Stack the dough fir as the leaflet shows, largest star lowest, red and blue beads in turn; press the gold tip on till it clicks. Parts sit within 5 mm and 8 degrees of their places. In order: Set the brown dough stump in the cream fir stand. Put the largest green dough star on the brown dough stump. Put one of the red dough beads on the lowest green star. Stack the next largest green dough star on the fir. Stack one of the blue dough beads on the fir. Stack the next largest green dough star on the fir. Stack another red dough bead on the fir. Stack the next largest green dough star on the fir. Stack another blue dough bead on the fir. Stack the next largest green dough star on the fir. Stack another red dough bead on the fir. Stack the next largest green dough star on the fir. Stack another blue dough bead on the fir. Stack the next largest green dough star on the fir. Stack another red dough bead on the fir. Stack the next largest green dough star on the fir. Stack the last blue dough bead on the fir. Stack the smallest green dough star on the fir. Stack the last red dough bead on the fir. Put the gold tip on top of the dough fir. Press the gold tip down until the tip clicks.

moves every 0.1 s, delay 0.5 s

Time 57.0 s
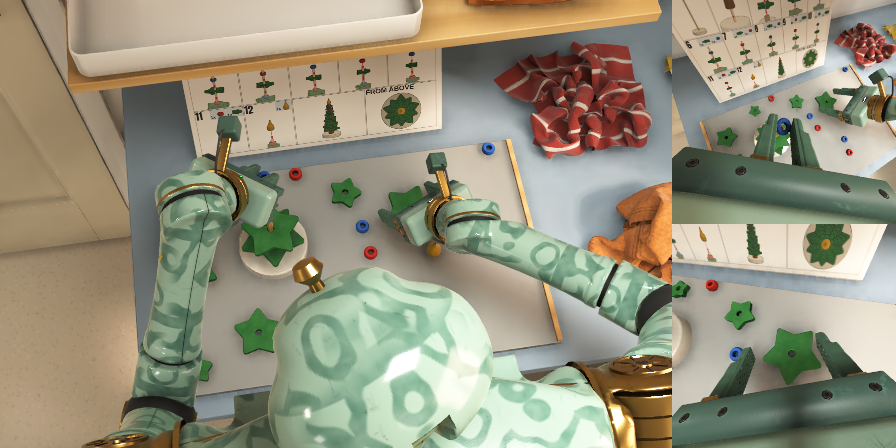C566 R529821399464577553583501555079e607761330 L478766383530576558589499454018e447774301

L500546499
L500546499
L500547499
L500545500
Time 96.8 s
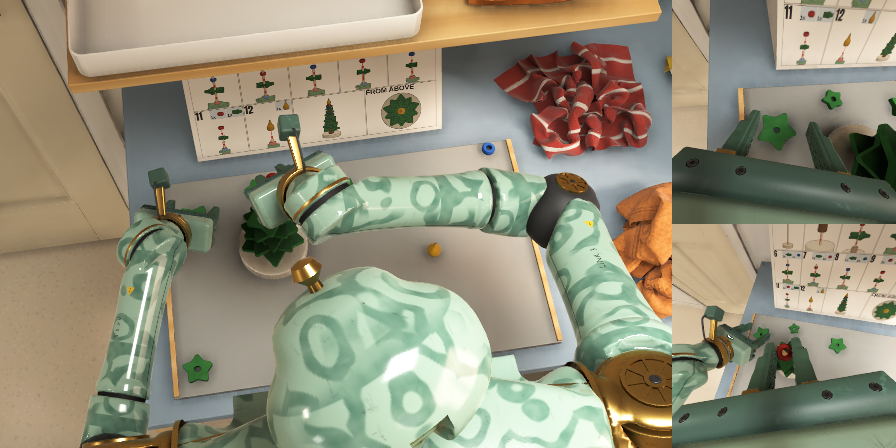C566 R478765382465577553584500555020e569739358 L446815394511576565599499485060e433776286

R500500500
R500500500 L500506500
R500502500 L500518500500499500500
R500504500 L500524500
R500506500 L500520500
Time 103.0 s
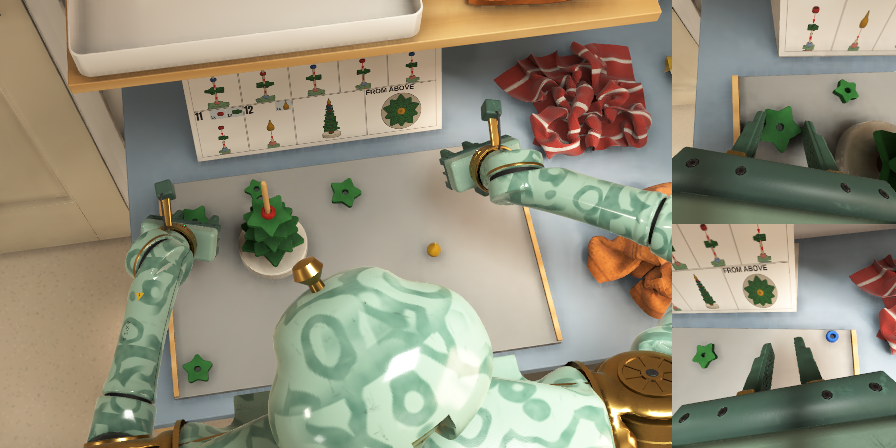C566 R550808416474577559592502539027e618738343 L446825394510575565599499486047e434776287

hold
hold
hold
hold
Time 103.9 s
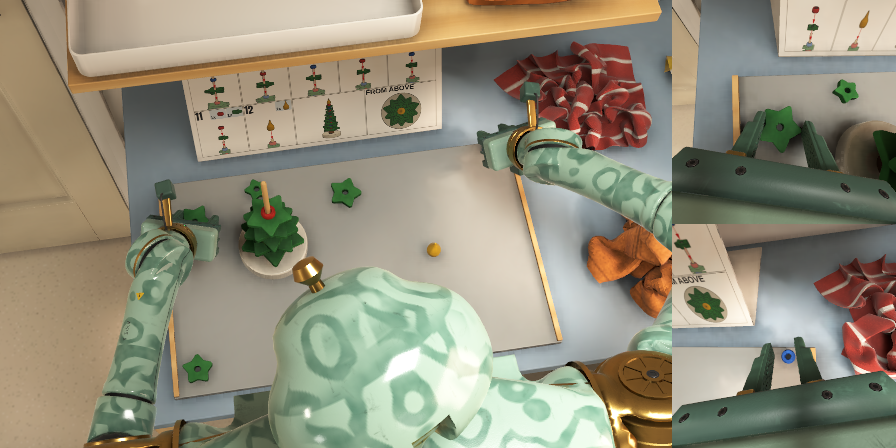C566 R565816429476576560594502535027e616738345 L446825394510575565599499486047e434776287

L500493500
L500483500500501500500
L502470500499505500500
L505459500500510500500
L510451499500513499500
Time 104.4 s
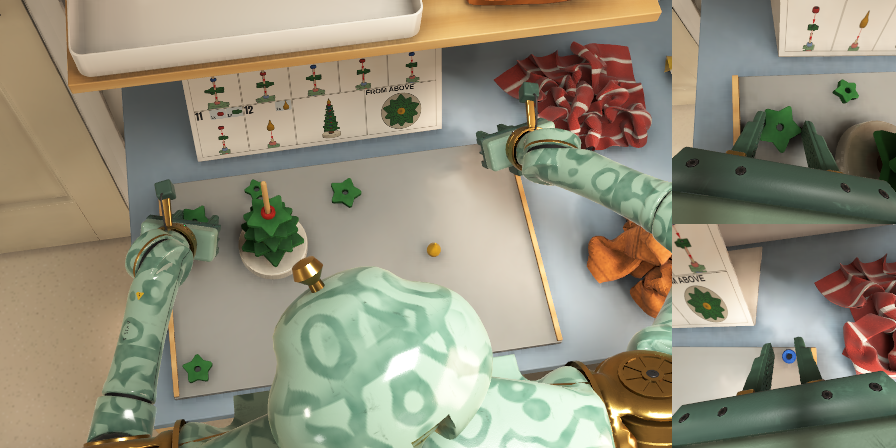C566 R564816428476576560593502535027e616738345 L446825394510575565599499486047e434776287

L514448497500514499500
L518446497500514500500e488491514
L520448496499514500500e490491518
L520448495499514500500
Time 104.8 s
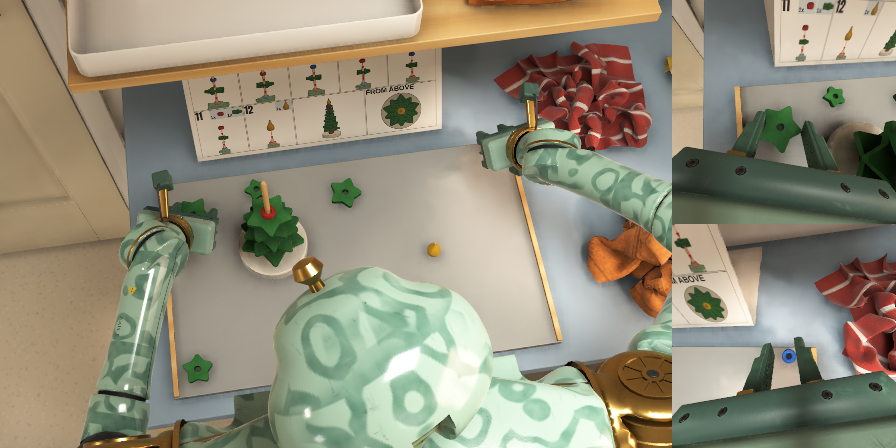C566 R564816428476576560593502535027e616738345 L447815394513576564598500481047e432776287

L521448494500514500500
L523450492500514500500
L526452489499514500500
L533461485499514499500
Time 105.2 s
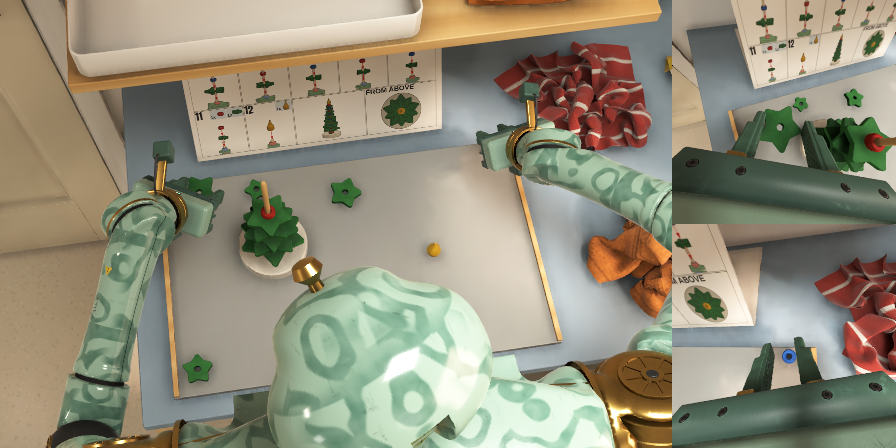C566 R564816428476576560593502535027e616738345 L453793393525575561593500462047e426772290

L537472482500513499500e503492516
L534489484500510500500e509500509
L527502488500507500500e510504503
L515505494500504500500e507504500
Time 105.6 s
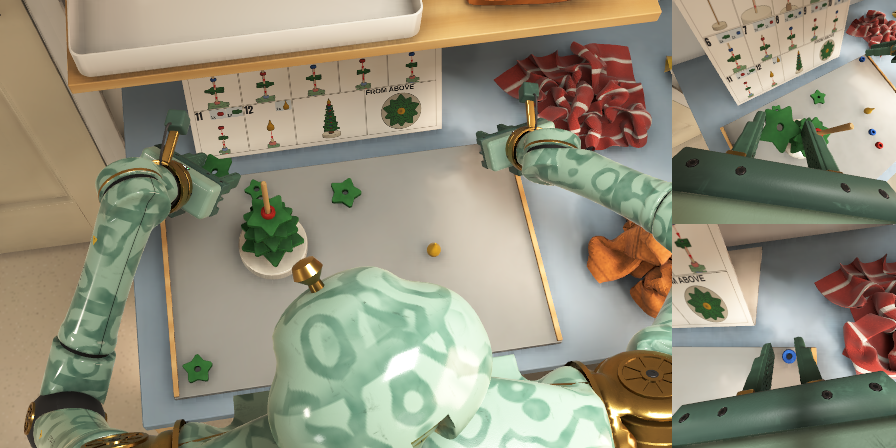C566 R564816428476576560593502535027e616738345 L463772389536576554583500444047e421767299

L505502498500502499500
hold
hold
R500512499 L500501500
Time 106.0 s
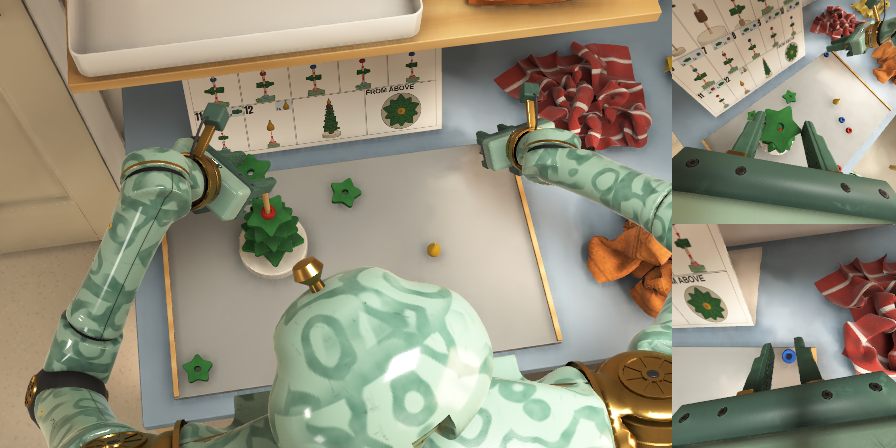C566 R564816428476576560593502535027e616738345 L477763383545576547573500432047e421763306

R500524499 L500503500
R500524499 L500506500
R500515500500500500497 L500507500
R500507499 L500512500
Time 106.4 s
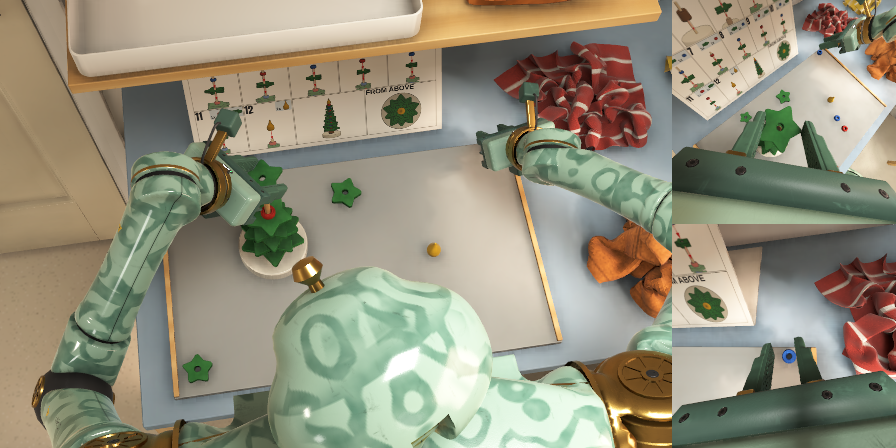C566 R564816428476576560593502535027e616738345 L479765382547576546571499430047e423765306

R500502499500500499497 L500517499
L499523500
R500499500500500500497 L499527500e508510485
L500529500e509510485
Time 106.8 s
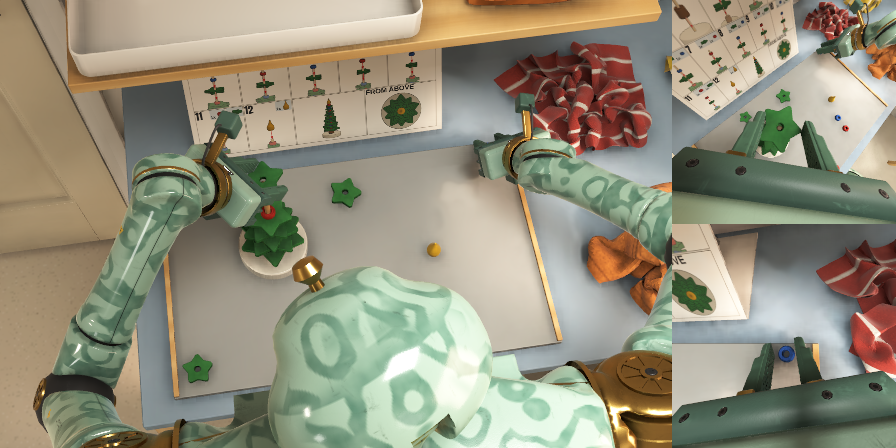C566 R564824428476576560593502535025e612742345 L479766382547576546571499430047e423765305

L500529500e508509486
L500526500e506507488
L499521499e505505490
L499512499
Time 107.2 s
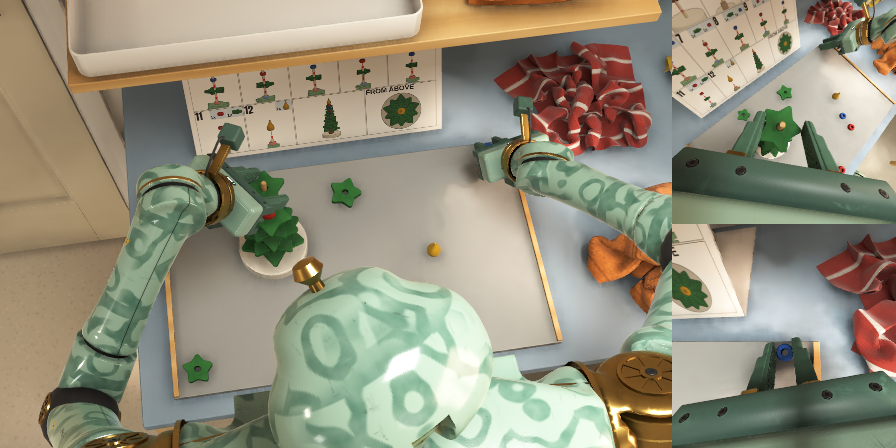C566 R564825428476576560593501536020e611743345 L479775382547576546571499430047e424768301

L500506500500500501514
L500501500
R500500500
hold
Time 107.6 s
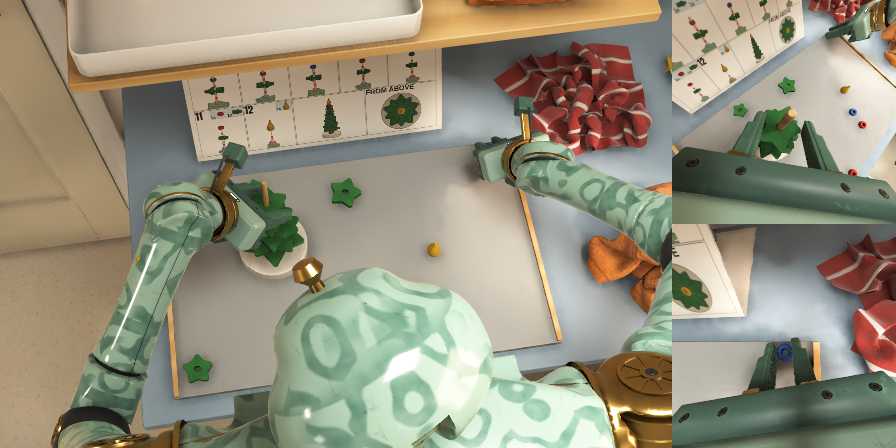C566 R564825428476576560593501536019e611743345 L479786382547576546571499430047e428772295

hold
hold
hold
hold
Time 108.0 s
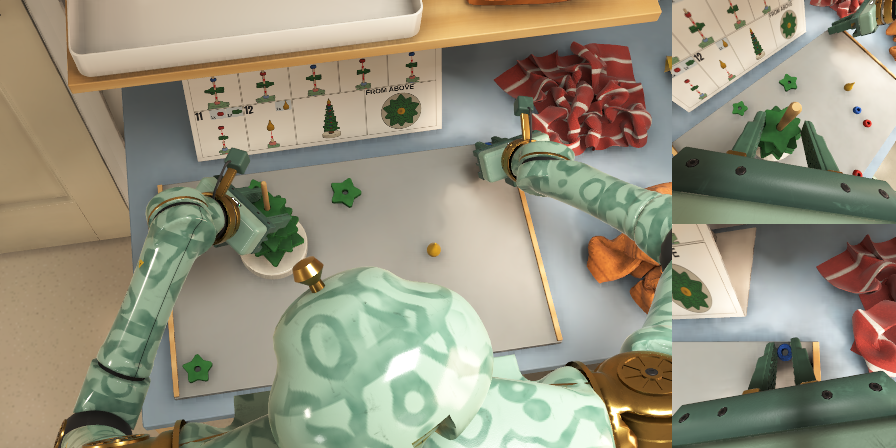C566 R564825428476576560593501536019e611743345 L479789382546576546571500430047e429772294

hold
hold
R501499500
hold
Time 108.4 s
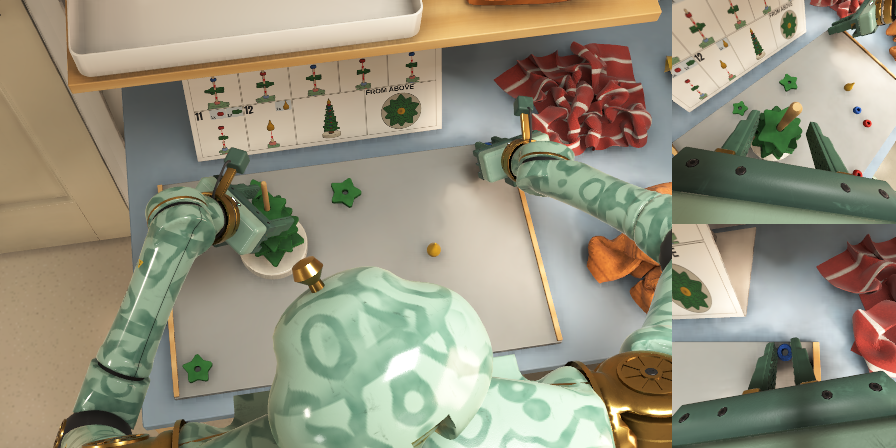C566 R564825428476576560593501536019e611743345 L479789382546576546571500430061e429772294

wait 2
R500492500 L499492499
R499483499e509490501 L496485497
R492473495500501500500e513487500 L483488490500501500500
R484466490500502500500e513489498 L469498484500502500497
R475462485500503500500e510492498 L461512485500502499500
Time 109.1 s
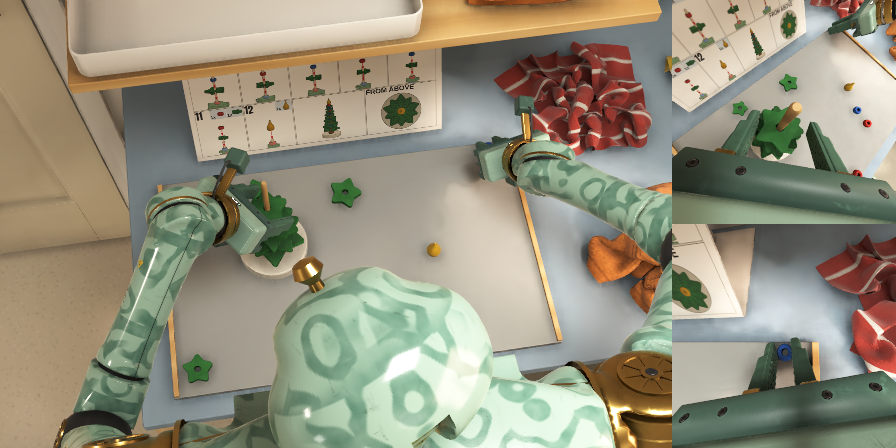C566 R565825428476576560593501536019e611743345 L479789382546576546571500430061e429772294

R468463481500503500500e505495500 L459524488500502499497
R464466479500503500500e499498503 L461532492
R462468479e493499505 L464534496
R460469478500502500500e488500508 L473534499500499501500
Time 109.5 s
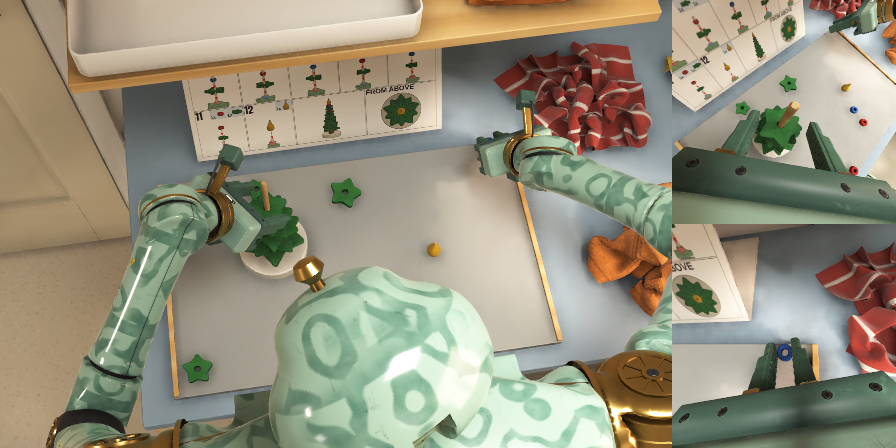C566 R564819428476577560594501535019e614739345 L476785380546576546571500429061e425771294

R459470478e484501510 L483529501
R458471477500501500500e481502512 L492518501
R458472478e477501513
R458472478e473501514
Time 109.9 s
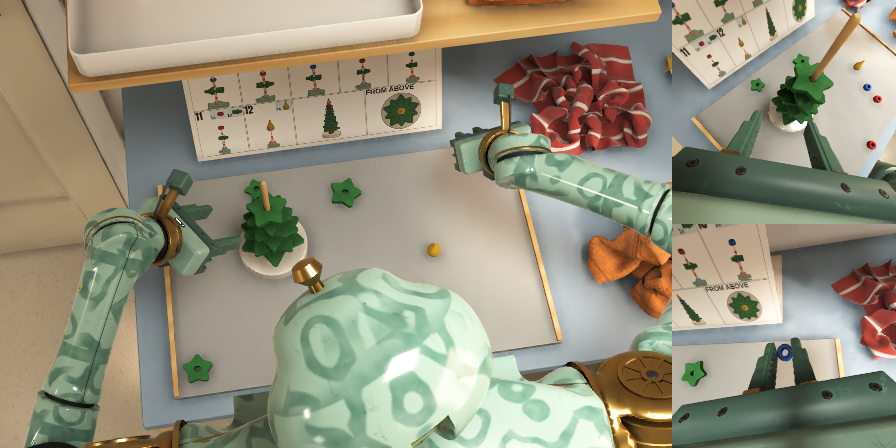C566 R551804420479577561595501531019e617737345 L459793375548575545569499427054e416770283

R458472478e470501514
R458473478e467500514
R457473479e464498514 L500500500
R457474479500499500500
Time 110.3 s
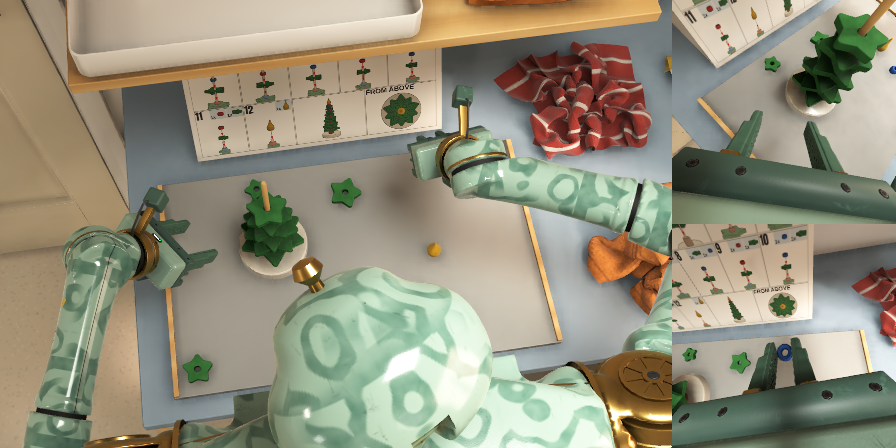C566 R534791410480577561596501529019e611737349 L451805376547576545569500428054e417771279

R456475479500498500500
R456477480500498500500
R455478480500498500500e456493508
R454483480500497500500e455492505
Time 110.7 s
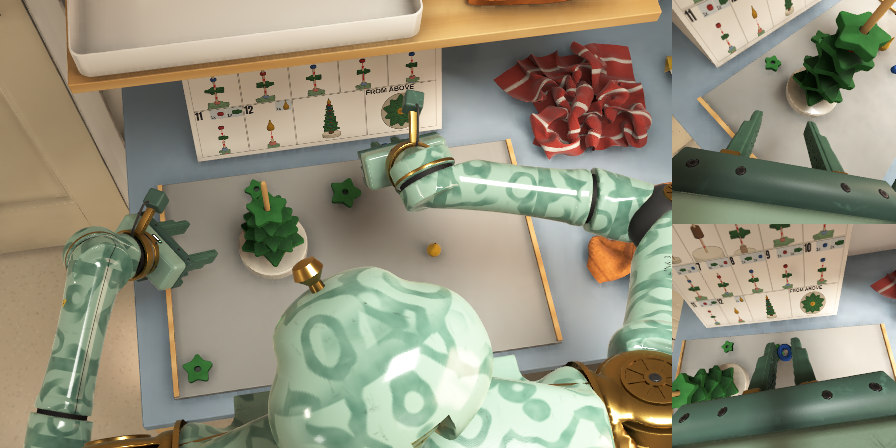C566 R516779401481577561596501529019e599737355 L451805376547576545570500428054e417771279

R454489480500497500500
R463498484500497500500
R474505488
R487505493
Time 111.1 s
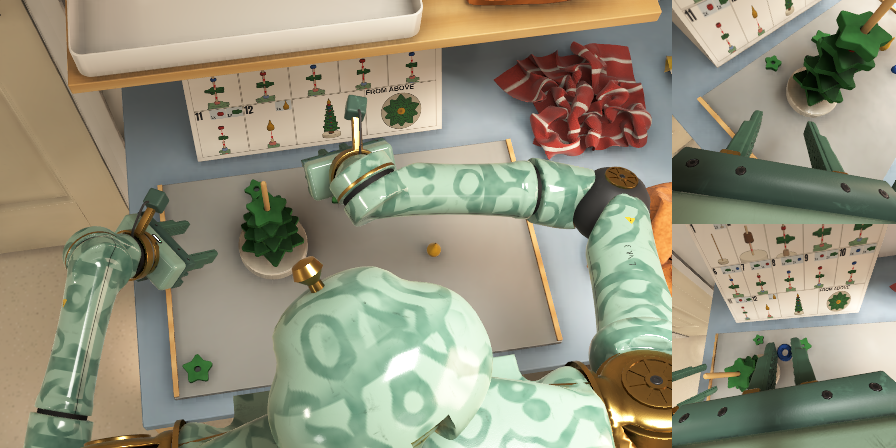C566 R498769392480577561595500531019e581736359 L451805376547576545570500428054e417771279

R496501498500499501500
hold
R501500500
hold
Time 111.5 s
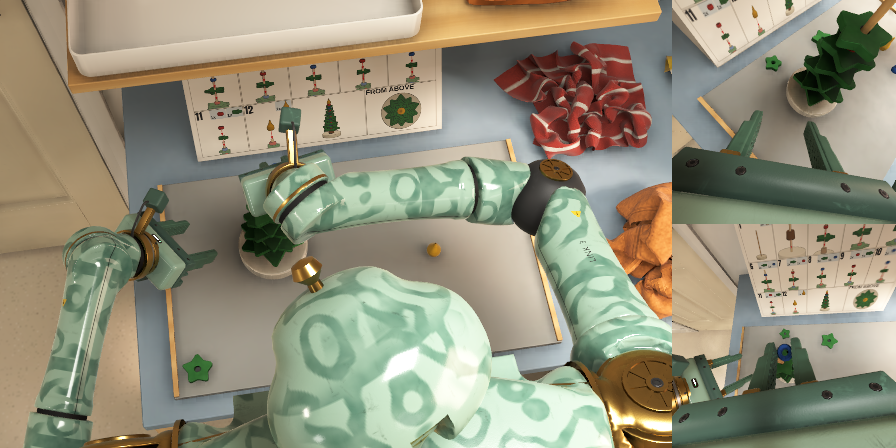C566 R479764384478577560594500535019e563734360 L450805376547576545570500428054e417771279

R501502500
R501503500
R501505500
R500508500
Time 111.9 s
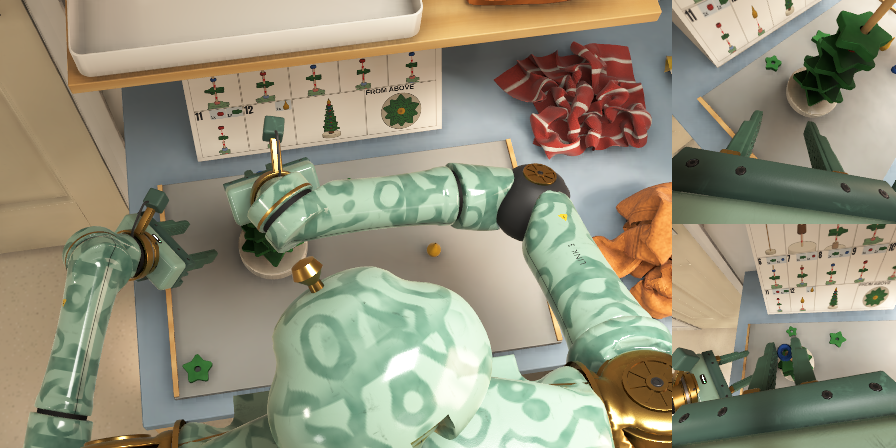C566 R476765383476577560593500536019e560735359 L451805376547576545570500428054e417771279

R500513499
R501519499
R501530500
R500539500e502513493
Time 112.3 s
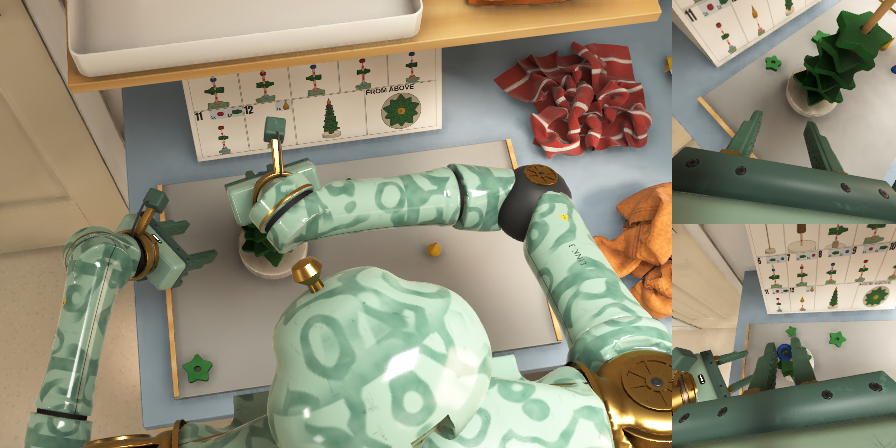C566 R476766383476577560593500536019e560735359 L451805376547576545570500428054e417771279

R500536500e501511494
R501526499e501508495
R501513499
R500505500500500500508
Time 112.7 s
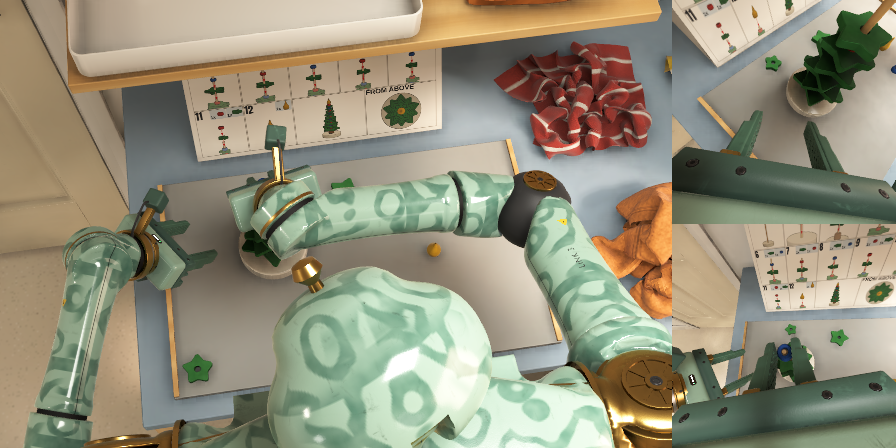C566 R476772383476577559593500536019e561738358 L451805376547576545570500428054e417771279

R500502500
hold
hold
hold
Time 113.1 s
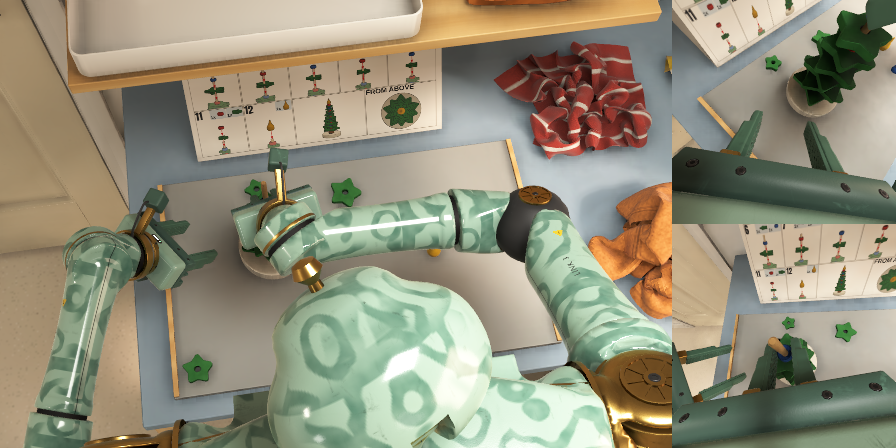C566 R476786383477577560593500536019e561743355 L451805376547576545570500428054e417771279

R503494492
R507490484500499500500 L502498500
R512490477500493500500 L509488503500499500500
R518493472500487500500 L517477505500498500500
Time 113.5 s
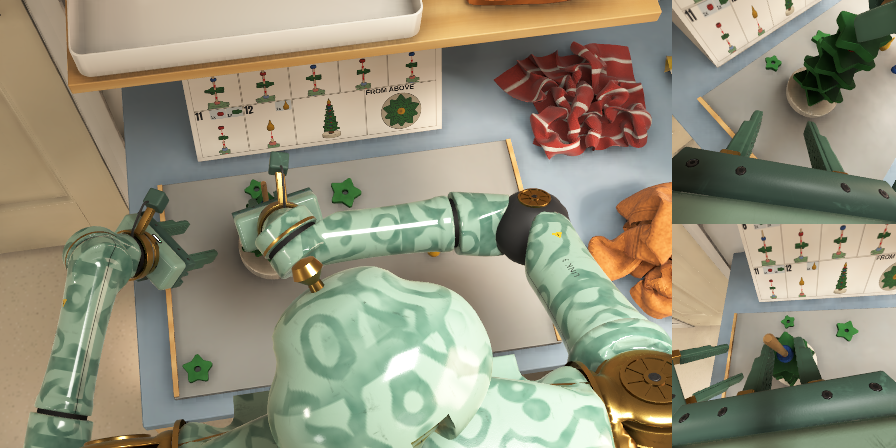C566 R476788383477577560593500536027e561743355 L451805376547576545570500428054e417771279

R524500468500483500500e537499504 L527468501500497500500e505502509
R527506467500481500500e541498502 L534464494500496500500e508504507
R528512466500481499500e543499498 L537464488500495500500e510504505
R528516466500481499500e542499495 L539466485500495500500e512504506
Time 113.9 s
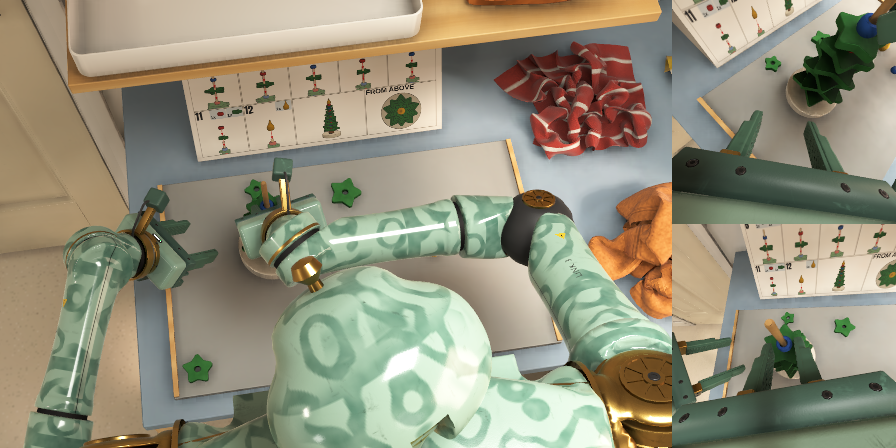C566 R478785378475577559592501538027e563744354 L451805376547576545570500428054e417771279

R527520466499480500500 L540470484500494500500e517506508
R526524466499480500500 L542473486500493499500e524508512
R523528466500481500500 L546477491500492499500e534509516
R520531466500481500500 L548483497500491500500e542509519
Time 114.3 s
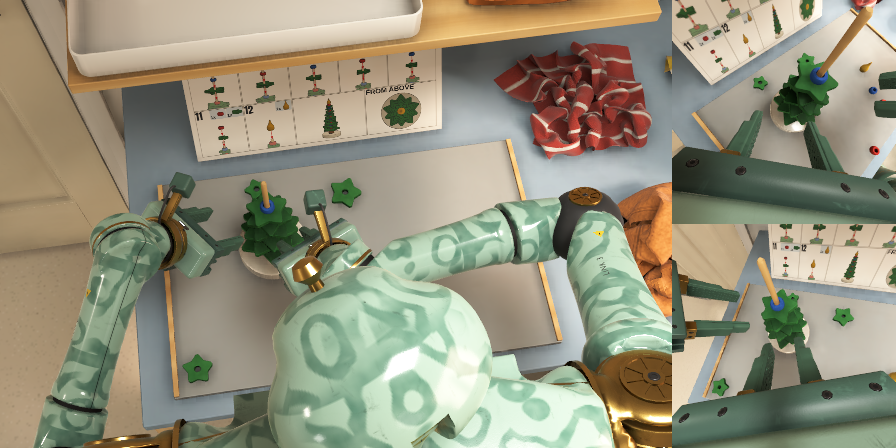C566 R488786365461577551580500560027e578744355 L463791375544576548573500432054e419771283

R517534466500480500500 L546495510500490500500e546506520
R513537468499481500500 L541507522499490500500
R505535476499483500500 L532517532500489500500
R498530484500486500500 L523525537500488500500
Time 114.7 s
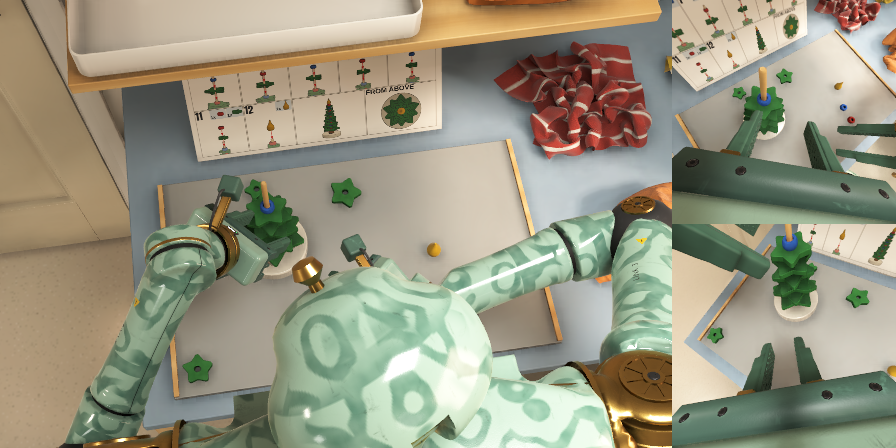C566 R499795350448577538560501580027e595744352 L481779369540576552580500440054e427774286

R496518492 L515531539500487499500
R498507497499498499500 L510533539501486499500
R500500500 L507536538501485500500
R500499500500500500500 L504538536501485500500
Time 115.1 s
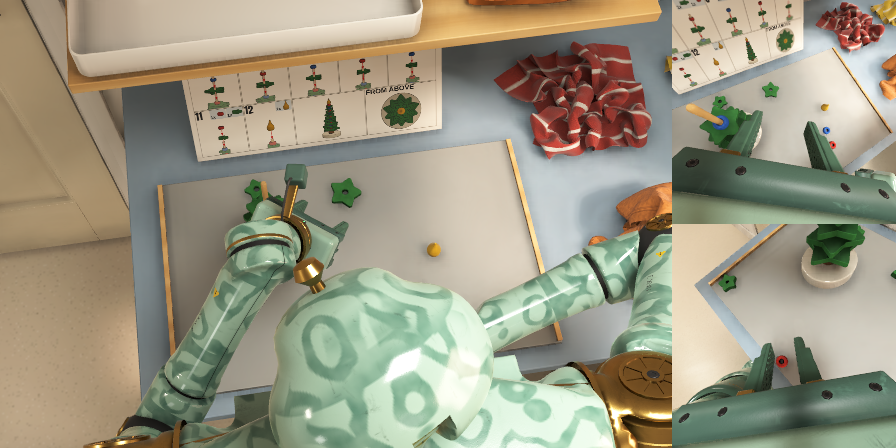C566 R506810337440577522535501594027e604745348 L500778375532576556588499452054e445777294

L502541533500484500500
R500500500 L500542528500484500500
L499539520501485500500
L498533513501488499500
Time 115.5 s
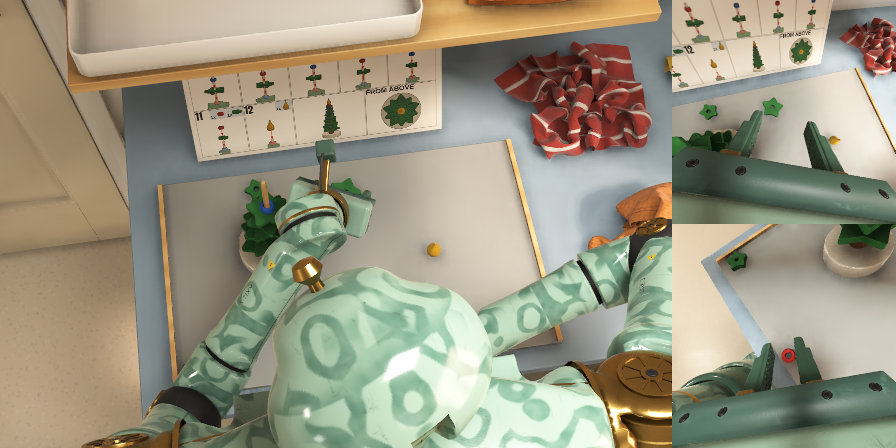C566 R505817334438577516526501597027e602747347 L506791392520576562596498471054e455775301

L498520506500493499500
hold
hold
hold
